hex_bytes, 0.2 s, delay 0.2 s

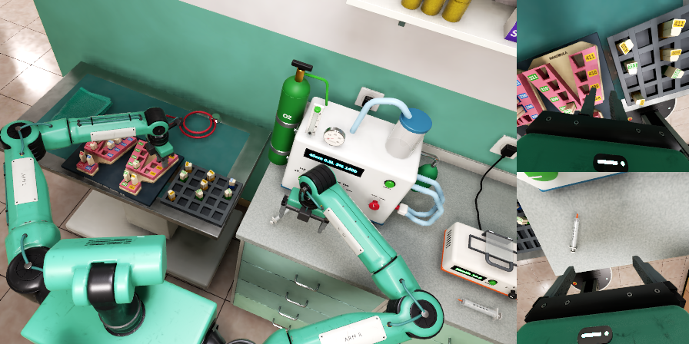R 235 992 543, 0 100 0, 93 0 -37, 110. L -224 1148 844, 1 100 -1, 62 -1 -79, 25. Camera 1248, 9 81 58, 99 -11 0

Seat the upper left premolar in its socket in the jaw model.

7FF806802800800800000A729A17FE7F9809AA4C4B
